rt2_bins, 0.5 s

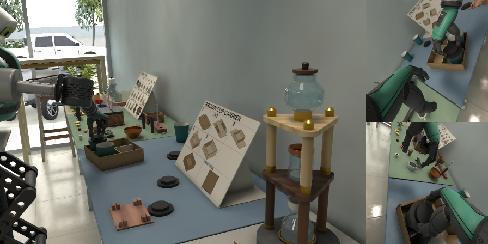R 408 138 111, 0 1 -100, 61 79 1, 50, tips 15 10 124, 24 75 125, 6 76 125, -10 43 56, -22 42 51. L 386 318 152, -1 0 -100, -84 55 0, 62, tips 15 -8 125, 24 -85 125, 7 -85 125, -10 -40 66, -22 -39 59. Base. Camera 251 -1436 557, 33 91 -25, 94 -35 -4

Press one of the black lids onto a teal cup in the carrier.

0 128 128 142 128 128 128 162 128 128 128 128 128 128 128 128 128 128 128 128 128 128 128 128 128 128 128 128 128 90 128 128 128 128 128 128 128 128 128 128 128 128 128 128 128 128 128 128
